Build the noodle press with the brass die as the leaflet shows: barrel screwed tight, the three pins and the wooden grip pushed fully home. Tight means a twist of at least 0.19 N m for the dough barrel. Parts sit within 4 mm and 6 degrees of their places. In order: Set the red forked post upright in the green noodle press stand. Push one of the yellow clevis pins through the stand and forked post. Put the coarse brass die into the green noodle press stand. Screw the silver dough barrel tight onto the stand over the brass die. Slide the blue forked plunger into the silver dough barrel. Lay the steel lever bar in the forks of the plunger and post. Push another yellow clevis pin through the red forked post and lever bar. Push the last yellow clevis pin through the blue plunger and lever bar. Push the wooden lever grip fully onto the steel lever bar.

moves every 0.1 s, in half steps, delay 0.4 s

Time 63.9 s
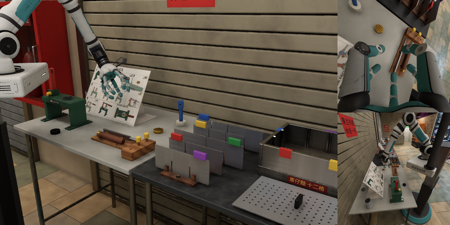C518 R439606644538579452410520461066t500456646i537488646m523532646r476532646l462488646e378475628

R579544487537572498500
R593540491539572496500
R603538493537570494500
R599536492534560491500
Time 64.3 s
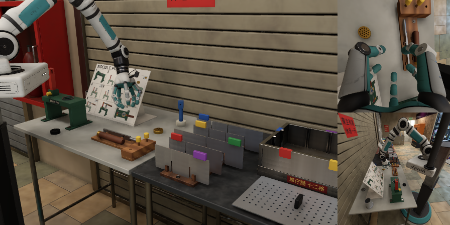C518 R451619638509592462404519522070t500457646i540487646m525534646r475535647l459487646e394485622

R584534492530548491500
R554530493519530495500
R523524496509514497500
R504512499
